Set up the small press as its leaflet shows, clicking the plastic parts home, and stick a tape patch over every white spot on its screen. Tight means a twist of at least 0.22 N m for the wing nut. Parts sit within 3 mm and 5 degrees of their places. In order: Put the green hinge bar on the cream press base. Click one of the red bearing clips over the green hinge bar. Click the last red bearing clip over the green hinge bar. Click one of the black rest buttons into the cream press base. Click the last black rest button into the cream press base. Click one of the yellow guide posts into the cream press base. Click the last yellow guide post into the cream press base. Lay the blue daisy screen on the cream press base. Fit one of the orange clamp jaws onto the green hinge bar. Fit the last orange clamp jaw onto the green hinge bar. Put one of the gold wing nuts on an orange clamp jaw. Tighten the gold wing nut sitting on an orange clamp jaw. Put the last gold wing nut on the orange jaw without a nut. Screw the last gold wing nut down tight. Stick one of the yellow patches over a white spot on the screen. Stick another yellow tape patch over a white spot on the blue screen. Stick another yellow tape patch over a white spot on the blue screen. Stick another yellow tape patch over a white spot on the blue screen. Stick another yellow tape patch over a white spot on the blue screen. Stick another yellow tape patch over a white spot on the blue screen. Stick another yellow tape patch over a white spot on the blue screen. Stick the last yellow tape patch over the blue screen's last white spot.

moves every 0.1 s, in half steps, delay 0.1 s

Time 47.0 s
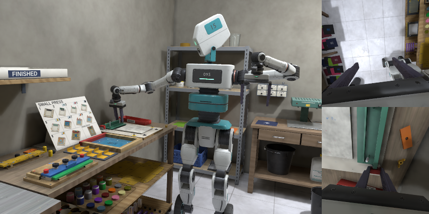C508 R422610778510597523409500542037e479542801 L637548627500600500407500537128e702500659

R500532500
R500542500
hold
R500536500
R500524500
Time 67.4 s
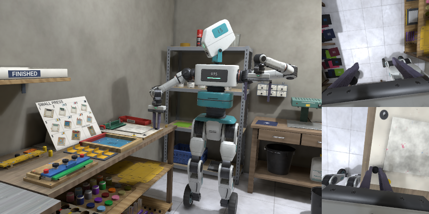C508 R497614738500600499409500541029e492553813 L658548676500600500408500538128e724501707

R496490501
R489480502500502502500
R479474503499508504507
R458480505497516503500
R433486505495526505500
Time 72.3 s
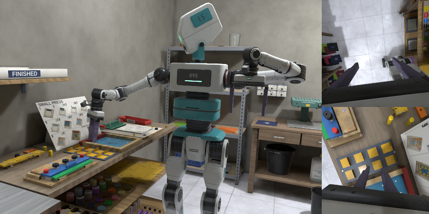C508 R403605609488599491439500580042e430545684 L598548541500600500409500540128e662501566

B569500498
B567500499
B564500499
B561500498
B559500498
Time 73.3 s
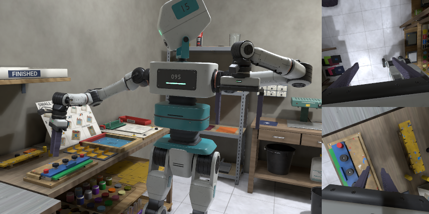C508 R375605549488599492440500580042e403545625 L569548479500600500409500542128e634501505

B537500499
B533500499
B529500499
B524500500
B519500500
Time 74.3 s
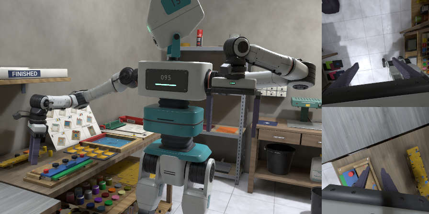C508 R364605527488599492441500580042e394545604 L558548456500600500409500542128e625501484

hold
hold
hold
Re511524494
Re521546486
Re526552483
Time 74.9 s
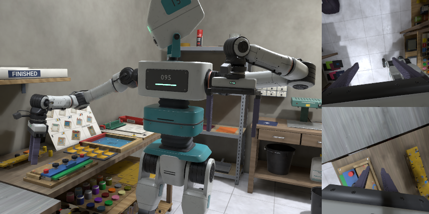C508 R364604527488599491440500580042e396550603 L558548456500600500409500542128e625501484

Re526548479
R500500500e529548475
Re525536478
hold
hold
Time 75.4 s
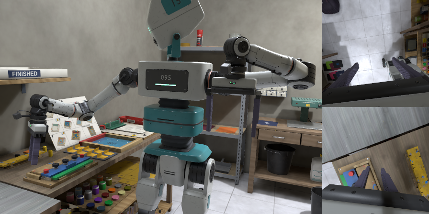C508 R364604527489599491441500580042e402560598 L558548456500600500409500542128e625500484

hold
R498500502
R489500514e491488517
R476500532e485474534
R457500555e487470546
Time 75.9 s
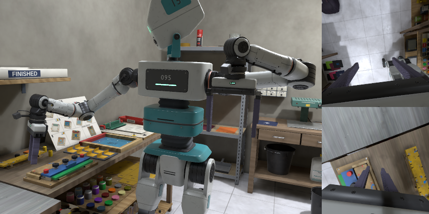C508 R363605530488599492441500580042e401559600 L558548456500600500409500542128e625501484

R441498572e492472551
R433500583e497474550
R428500588e498474544
R426500590e499476538
R426500590502502500500e498478530
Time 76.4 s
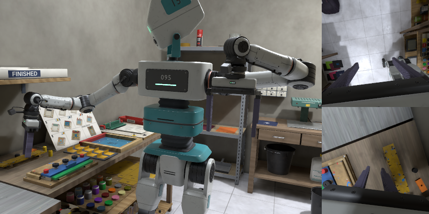C508 R343605554489599491440500580042e400550615 L558548456500600500409500542128e625501484

R428500590e496478522
R428498590e493476515
R428500590e490474508
R429500586e486472499
R441506572
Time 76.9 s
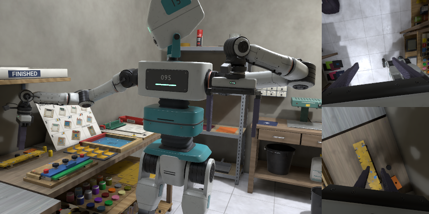C508 R325605576489599492441500581042e398545619 L558548456500600500409500542128e625501484

R455512555
R474522532
R490526512
R495518503
hold
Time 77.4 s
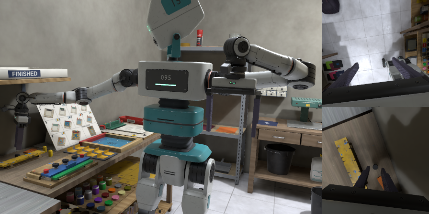C508 R316609587489599492441500581042e395541616 L558548456500600500409500542128e625501484

hold
hold
R498510498
R497522495
R497532495498502500500
R495534495
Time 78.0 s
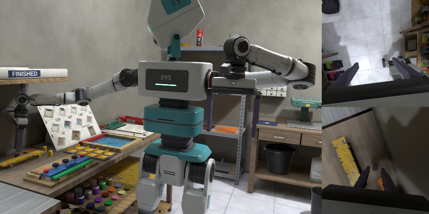C508 R316613586489599492441500581042e395542614 L558548456500600500409500542128e625501484

R496524497
R498512500500500500460
R500508500500500500460
R500506500500500500460
R498504500
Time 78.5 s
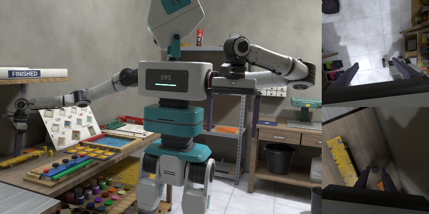C508 R315617586489599491442500581042e395544612 L558548456500600500409500542128e625501484

R500502500500500500477
hold
hold
hold
hold
R500480500
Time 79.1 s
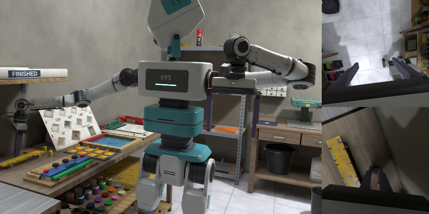C508 R315618586489599491442500581022e395544612 L558548456500600500409500542128e625501484

R505458497
R519442487e507492530
R537440475e514500535
R564460455e522514537
R585484437500502498500e529530530
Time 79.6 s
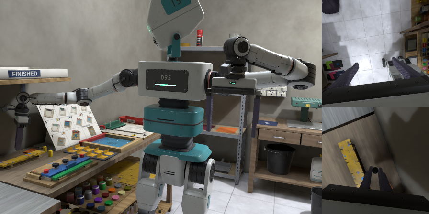C508 R319607583488599492442500581022e396542618 L558548456500600500409500542128e625501484

R597498429e529538518
R600500425498502498500
R600502423498502498500
R598502425498502498500
R593502430498502498500
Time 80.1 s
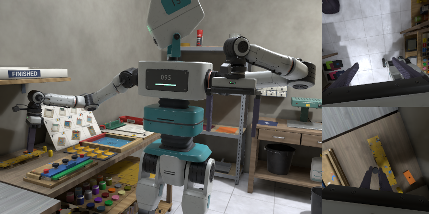C508 R345604564488599492443499582022e404551623 L558548456500600500409500542128e625501484

R583502436e506522481
R558500452e502518480
R536500470
R517502487
hold
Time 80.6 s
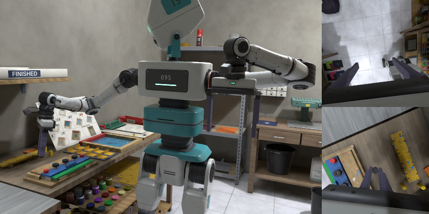C508 R365604549488599492444500583022e405555620 L558548456500600500409500542128e625501484

R500500498
hold
R500500500
B497500500
B491500500
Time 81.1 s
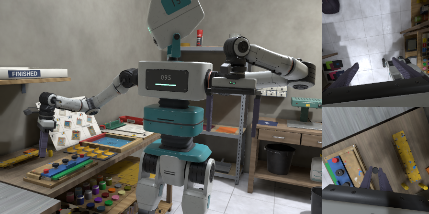C508 R365605549489599492444500583022e405555620 L558548456500600500409500542128e625501484

B485500500
B480500501
B474500501
B468500501
B463500501
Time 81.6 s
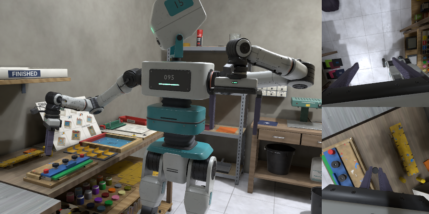C508 R370605560489599492444500583022e410555631 L564548468500600500409500542128e630501496

B459500501
B454500501
B450500502
B446500502
B442500502
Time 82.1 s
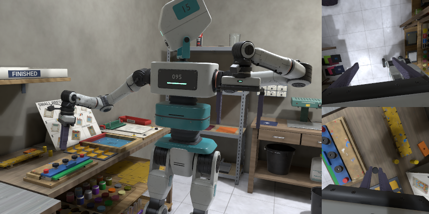C508 R381604583489599492443500582022e421555655 L575548492500600500409500541128e642501521

B438500502
B436500502
B434500502
B431499502
B430499502
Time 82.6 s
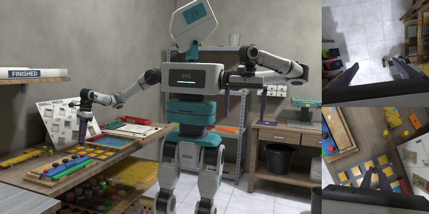C508 R396605615489599492443500582022e436555687 L591548526500600500408500540128e657501555

B429500502
B429500502
B429500502
B429500502
B430500502
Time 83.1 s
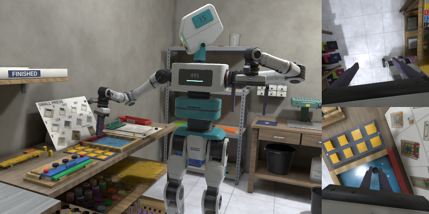C508 R413604651489599492442500582022e451555723 L608548563500600500408500540128e674501593

B431500502
B433500502
B436500502
B439500502
B442500502
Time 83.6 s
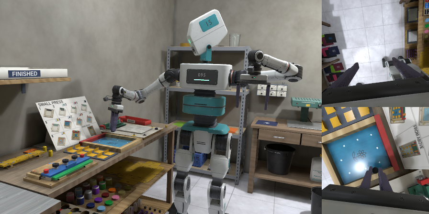C508 R426604681489599491442500581022e463555750 L622548594500600500408500539128e687501621

B446500502
B450500502
B454500501
B458500501
B463500501
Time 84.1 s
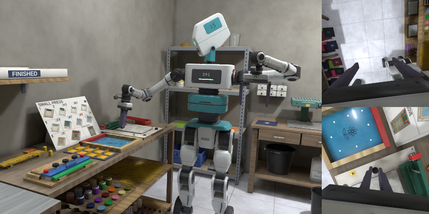C508 R438604706489599491441500581022e474555776 L634548621500600500408500538128e699501649

B469500501
B475500501
B480500501
B485500500
B491500500
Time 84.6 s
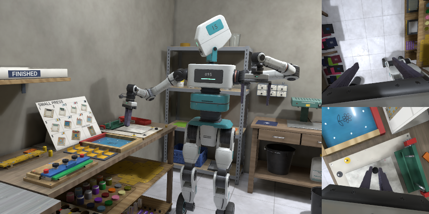C508 R444604720489599491441500581022e481555793 L641548635500600500408500538128e706501666

hold
hold
hold
hold
R502498500
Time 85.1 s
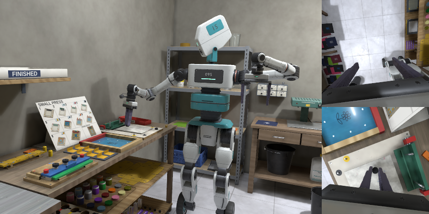C508 R444604721489599491441500581022e481555793 L641548636500600500408500538128e706501667

R508496494
R518494486
R536494469e486486491
R556498455e481484483
R571500443e481490469
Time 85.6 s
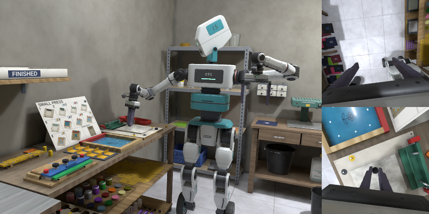C508 R452603714488599492441500581022e479553791 L641548636500600500408500538128e706501667

R581500435e484500453
R583500433e488504444
R581500435499502498500e492508439
R568508448e494506447
R550516462e498508463
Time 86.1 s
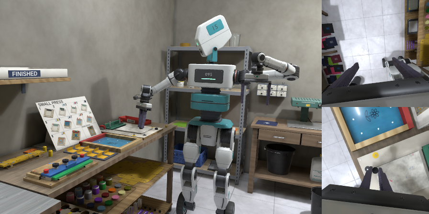C508 R473604697488599492442500581022e476554776 L641548636500600500408500538128e706501667

R528522478e505510481
R510522492
R502514500500500500500
R500506500
hold
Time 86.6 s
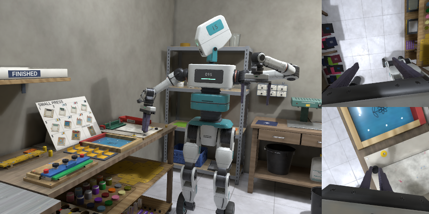C508 R477608695489599492442500581022e476556773 L641548636500600500408500538128e706501667

hold
hold
R500508502
R500516502
R500518502
R500516500
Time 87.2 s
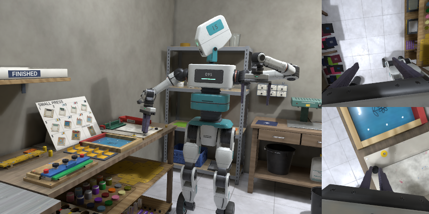C508 R477610695489599492442500581022e477557774 L641548636500600500408500538128e706501667

R498514500
R500514500
R500508500
hold
hold
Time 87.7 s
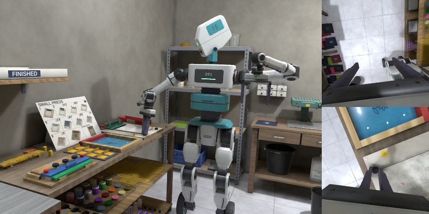C508 R477613695489599492442500581022e477557774 L641548636500600500408500538128e706501667

R500512500
R500518500
R500526502500498500500
R500530500
hold
R500528500
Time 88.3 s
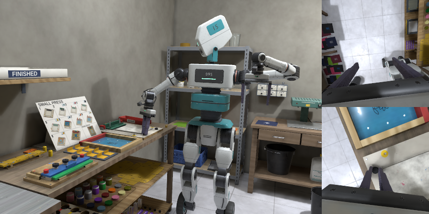C508 R477613695488599491441500581023e477557775 L641548636500600500408500538128e706501667

R502518500
R502508500
R502502500
R500498500
R500496500
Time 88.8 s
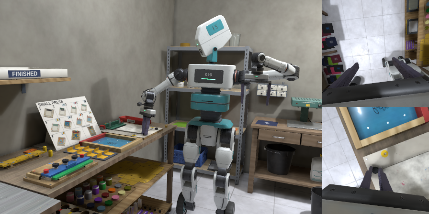C508 R477613695489599491441500581022e477557774 L641548636500600500408500538128e706501667

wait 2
R500498500500500500513
R500500500
hold
R500498502
R497496505
R499488506
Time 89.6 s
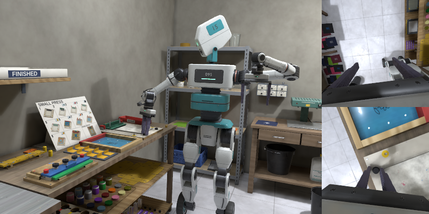C508 R477613694489599491441501581035e477557775 L641548636500600500408500538128e706501667

R496474507504500501500
R491466510504494501504
R475474519506482499500
R456486531511472496500
R436494545516458493500
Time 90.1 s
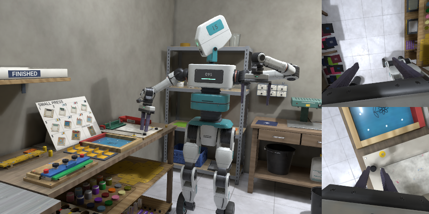C508 R473607698490599494434498575040e473551777 L641548636500600500408500538128e706501667

R419500555518446492500
R410502559519440490500
R410500561519438488500e488466509
R422498554515446489500e491478502
R439498541512456491500
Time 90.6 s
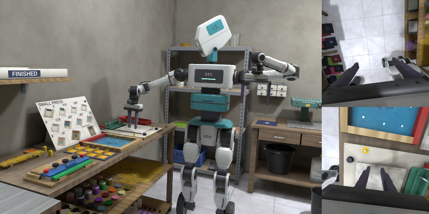C508 R450607713499600508405497531040e469540781 L641548636500600500408500538128e706501667

R458500529510470494500
R476500517505482497500
R488500507
R496500501500498500500
hold
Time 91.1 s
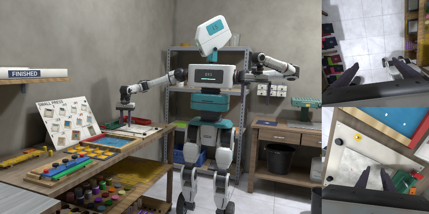C508 R442606719502599514401500511040e468538780 L641548636500600500408500538128e706501667

hold
hold
B504500500
B510500499
B518500499
B525500499
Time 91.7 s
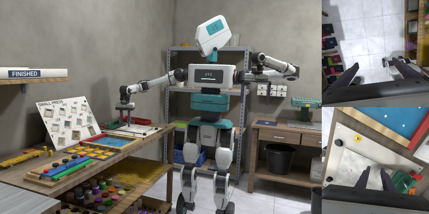C508 R441606717502599513401500511040e467539776 L640548633500600500408500538128e705501663

B531500499
B537500498
B544500497
B549500497
B554500497
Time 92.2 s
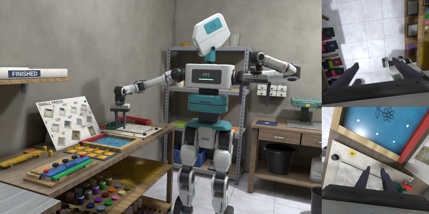C508 R432606699502599513401500512040e458539757 L631548614500600500408500539128e695501641

B558500497
B561500497
B564500497
B567499497
B569499496
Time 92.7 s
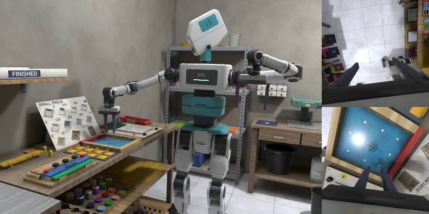C508 R419606669502599513401500513040e445539726 L616548582500600500408500540128e680501608

B570500496
B570500496
R502500500 B569500497
B568500497
B566500497
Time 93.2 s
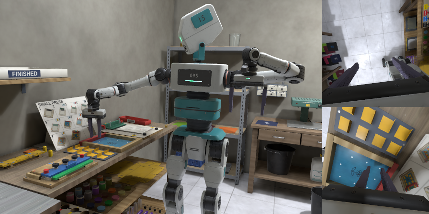C508 R402607636502599514401500514040e429539692 L598548546500600500409500541128e663501571

B564500496
B560500497
B556500497
B552499497
B547499497
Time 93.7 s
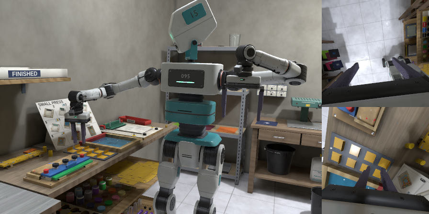C508 R388607607502599514401500516040e416539664 L583548514500600500409500542128e648501540

B541500498
B534500499
B528500499
B521500499
B515500499
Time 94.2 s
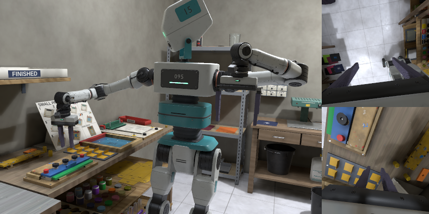C508 R379607590503599514401500516040e408539648 L573548496500600500410500543128e640501523

B508500499
hold
hold
R484498507
R465496516
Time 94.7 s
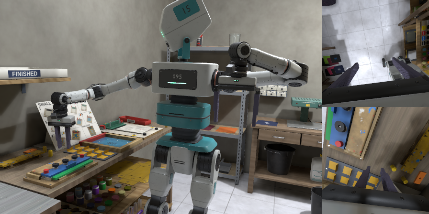C508 R378607588503599513401500516040e407539647 L572548494500600500410500543128e639501521

R442496528
R424494538
R411490543
R407490547
R413490544
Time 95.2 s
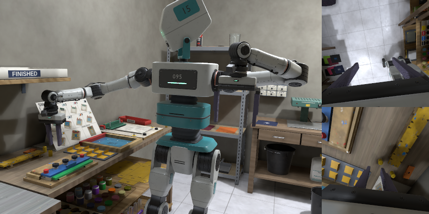C508 R360605596503599513401501517040e406536645 L572548494500600500410500543128e639501521

R426488538
R448494530502498502500
R470500521
R486512510
R494520501
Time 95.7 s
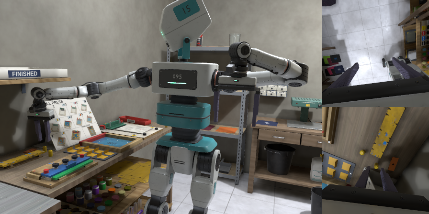C508 R343603606503599514401501516040e404535637 L572548493500600500410500543128e639501521

R498514500
R500504500
hold
hold
R500514502
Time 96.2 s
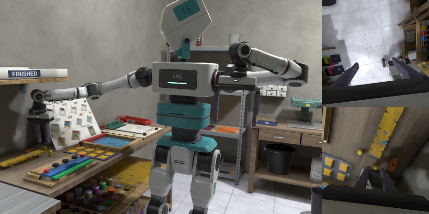C508 R343606606502599514401500516040e405536637 L572548494500600500410500543128e639501521

R502528502
R502536502
R501538504
R501528504
R499516504500502502460
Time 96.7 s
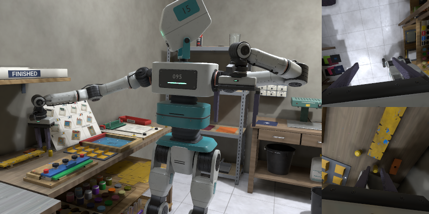C508 R343614607502599514401500516040e405538636 L572548493500600500410500543128e639501521

R500510502
R500508500500500500500
hold
hold
hold
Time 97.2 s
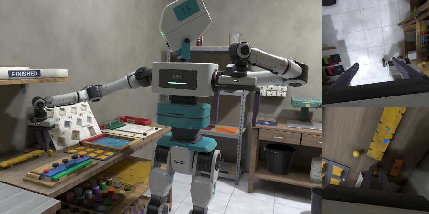C508 R343616607502599514401500516019e406539636 L572548493500600500410500543128e639501521

hold
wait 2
R507488497
R516476493
R537474488500502500500
R562480480e507494552
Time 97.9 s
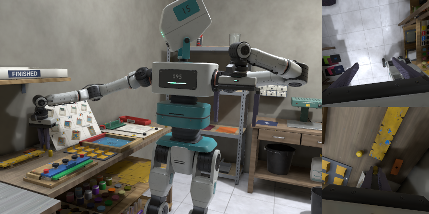C508 R347612605501599514401499517019e406537641 L572548493500600500410500543128e639501521

R581478476500502498500
R594476472500504498500
R601476471498504498500
R601478471498504498500
R588478473499504496500
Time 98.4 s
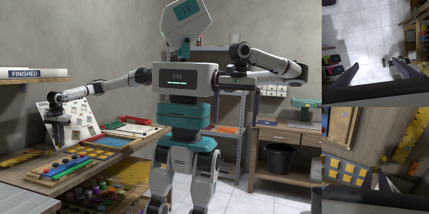C508 R372606598501599514402498519019e407530654 L572548494500600500410500543128e639501521

R575482477
R554488483500502498500
R530492491
R513496496
hold
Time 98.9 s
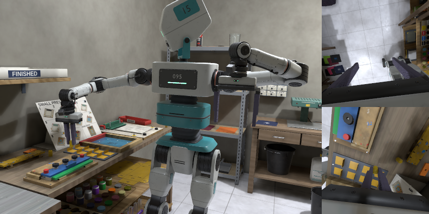C508 R385603594502599514402499521019e407528655 L572548494500600500410500543128e639501521

hold
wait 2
R500500498
R498500498
hold
hold
